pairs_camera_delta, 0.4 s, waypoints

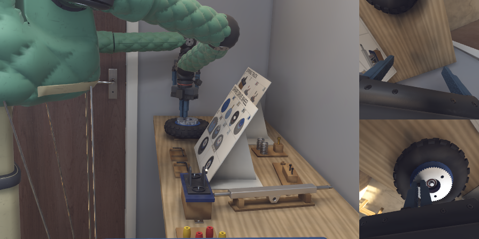R 18 -23 2103, -4 97 25, 85 16 -51, 7. L 27 -159 2280, -3 97 25, -85 -16 50, 110. Base. Camera 591, 3 -97 -25

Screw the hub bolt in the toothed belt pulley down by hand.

R: position x=-1 y=+0 z=+0 rotation rx=-1.8 ry=+46.5 rz=+11.6 grip=-7 | L: position x=+0 y=+0 z=+0
